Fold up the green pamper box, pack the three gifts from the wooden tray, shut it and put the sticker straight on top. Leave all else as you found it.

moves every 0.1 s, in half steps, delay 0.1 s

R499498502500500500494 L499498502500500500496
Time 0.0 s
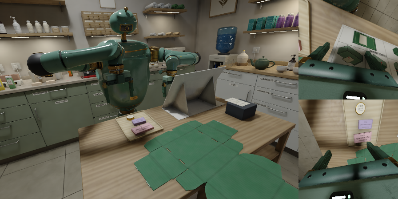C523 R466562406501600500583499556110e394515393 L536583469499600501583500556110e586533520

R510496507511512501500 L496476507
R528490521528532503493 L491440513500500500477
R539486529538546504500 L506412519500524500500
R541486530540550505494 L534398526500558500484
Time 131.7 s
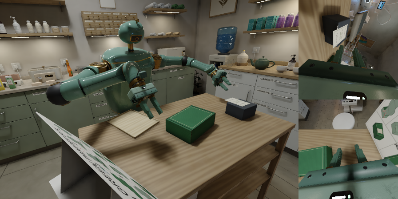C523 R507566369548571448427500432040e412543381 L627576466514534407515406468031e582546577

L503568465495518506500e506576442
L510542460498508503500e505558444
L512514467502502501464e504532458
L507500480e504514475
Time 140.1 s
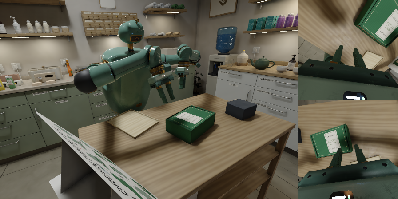C523 R523564398532592479425511435038e441532382 L552571462493598483452482414033e590533533

R402448472496502479503 L444514495505508496500
R379438465495502474500 L432516491506510495500
R381440466495502474500 L435516494505510496500
R383440466495502476500 L439516495507508498500
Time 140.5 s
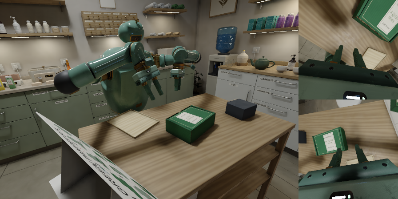C523 R507555393544586476426519435041e419531380 L542573461494599487447486416033e588532525

R383440466495502476503 L438516493507508498500
R380440463496502475500 L435516494505510496500
R377440464496502475500 L435516494505510496500
R376450462495502476500 L436516495507510498500
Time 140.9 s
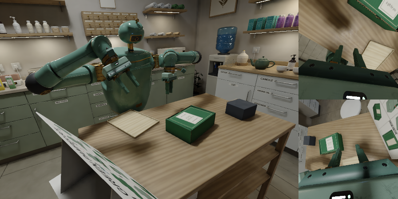C523 R482542385559576472430531435044e385533391 L529577460496600492441491419033e584530512

R374468461496502479500e378506634 L436516495507510498500
R372490457496502482500e404524633 L436516495505510496500
R373506456496502485503e430534620 L439518492505508496500
R372514454496502485500e454540603 L442522491504508498500
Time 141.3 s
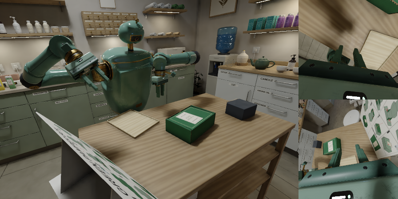C523 R454535376570564469435540435044e357535419 L515581458499600497435497424033e576529498

R373516456498502486500e471540583 L442526491503506500500
R375516457497502488500e485540556 L443530493
R375516457497502488503e497556530 L446532489
R375516454497502488500 L447534488500502500500
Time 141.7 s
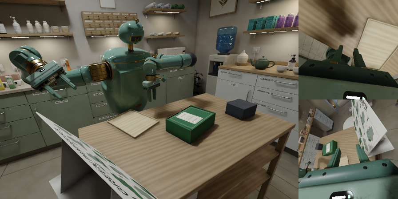C523 R426538366577555466439546435047e350544438 L502587456500600500432500426033e567531487

R390524450497500488500e524574475 L448538489
R466542445499500492500e540592443 L450536487
R540554443500500497500e537562443 L451534489
R549536464e518520469 L472520494
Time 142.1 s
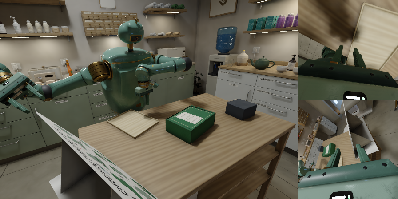C523 R406544355582545465444551435050e355560434 L491595453501600501432501427033e558536478

L490506500
hold
hold
hold
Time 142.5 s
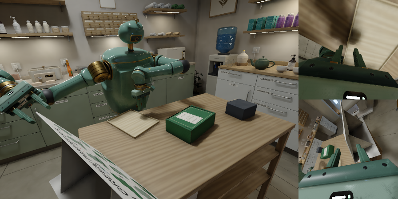C523 R412549351582546465444551435050e357563430 L487598452500600500432500427033e554538476

hold
R502498501
R503498500 L502500501
L503500500
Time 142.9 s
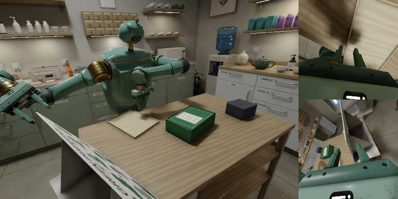C523 R412549350582546465443550435050e357563430 L487598452500600500432500427033e554538476

hold
R499498502
hold
R522510494500500500494 L500514503
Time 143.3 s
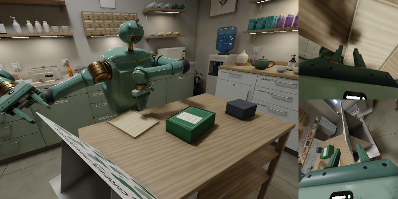C523 R413549350581546465443550435050e357563430 L487598452500600500432500427033e555538476

R561532478 L502544504
R578540473498500499496 L502556504
R558532479 L502542501
R531516488500500500477 L499520502500500500483
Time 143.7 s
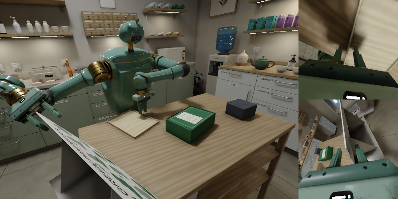C523 R425555346582546465444550434041e358563427 L488606453500600501432501427033e555544477

R512506497 L499508502
hold
hold
R500498500498502499481 L499498502497500500484
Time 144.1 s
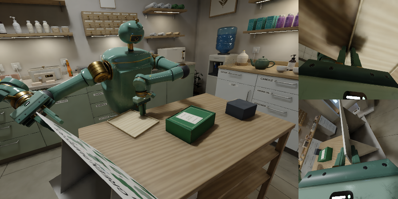C523 R427557345582546465444550435018e359563425 L488608453500600501432501427016e555546477

hold
R499498502500500500500 L502498501500500500500
hold
hold
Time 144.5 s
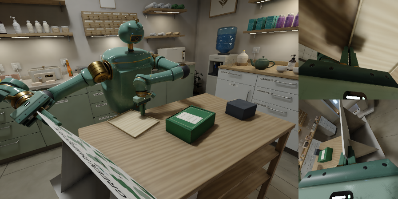C523 R427557345582546465443550435003e359563426 L488608453500600500432500427004e555547477

hold
R502498501
R502496501e504502495
R499486502e502502497 L506498495500506500500
R499474502 L516500489500512500500
R500454500 L522500484500516500500
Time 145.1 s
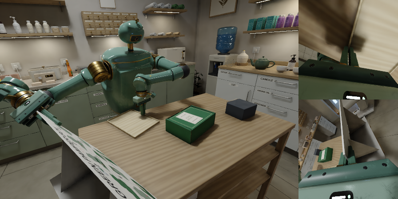C523 R427556345581547465443550435003e359563425 L489608452500600500431500428004e555547477

R500434500 L527498480500518500500
R500424500 L530498477498520499500
R500418500 L529500474498522499500e512518511
R500426500 L529500474498522499500
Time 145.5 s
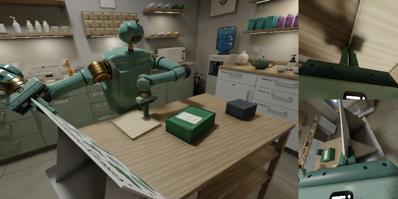C523 R427544345581548466443550435003e359557421 L494608448500600500421500438004e558548479

R500438500 L527498478498520499500
R500456500 L522498481498518499500
R500470500 L516500485498514499500
R499484502 L509500492
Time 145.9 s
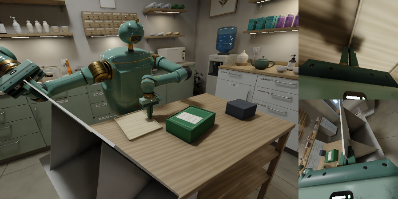C523 R427532345581548465443550435003e361551416 L500608442500600500413500452004e560551481

hold
hold
L500498503500500500500
R500496503498500496500
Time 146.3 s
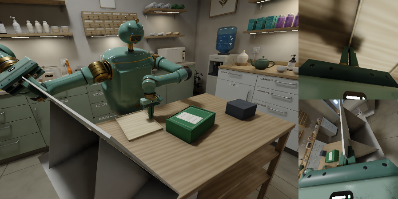C523 R427530345581547465443550435003e361550416 L501608441500600500411500454004e560552482

R500496503496500495500
hold
hold
L500500500
hold
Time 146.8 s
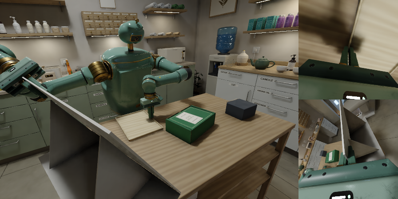C523 R427530345581546465443550435003e361551416 L501608441500600500411500454004e560552482

R499496502
Re503508500
hold
hold
R499496502498500496500
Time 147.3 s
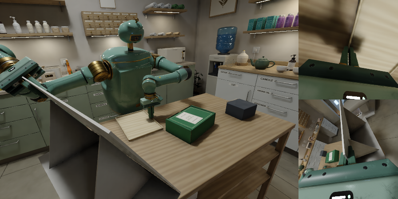C523 R427530345581546465443550435003e361551416 L501608441500600500411500454004e560551482

hold
L499498502500500500528
hold
hold
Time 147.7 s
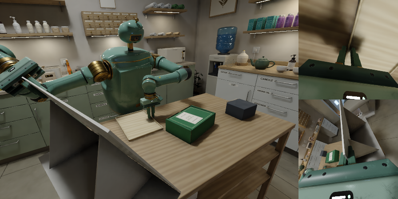C523 R427530345582546465443550435003e361551416 L501608441500600500411500454030e560551482

hold
R510496507498498496500
R527496518498494496500
R549496531500490497500 L513474510498498499500
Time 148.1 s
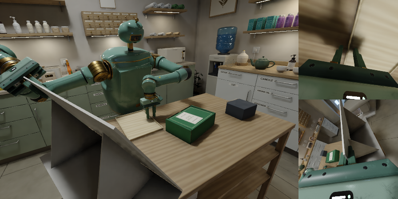C523 R429530345582546466444550434003e361551416 L501608441500600500411500454032e560551482

R569496544498484499500 L534430525495494496500
R581494553497480498500e509492484 L559410544492488494503
R583494559498478496500e510492483 L584416565489482492500
R581496563498476496500e510486483 L601428572489480492500
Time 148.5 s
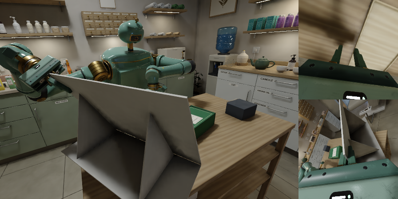C523 R444530355586546476453550427003e362550414 L510594448503600495414500448035e567541487

R577496565498474499500e512484481 L607432570489480492500
R573496567500474497500e513480480 L615436560490480490504
R575494571498474496500e517480478 L623436549490480490500
R573496569498474496500 L626442549492482491500
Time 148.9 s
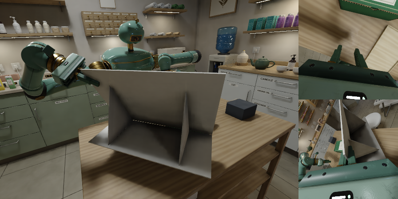C523 R461530369589546493468550420003e364546410 L534580462511599487423500436039e583528510

R569494571500474497500 L623446559495488494500
R567498575500474497500 L615454576498494496500
R565496573498474499500 L606458592
R565496573498474499500 L596462602502498497500
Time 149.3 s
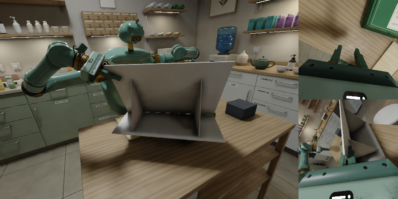C523 R477530385588545511485550415003e368541405 L559569476515597483428499431039e590526541

R564496575500474497500 L592464608
R561496575501474496500 L585464613
R559496574500476497500 L578462620
R559496574498476499500e551450471 L567464627503498500500
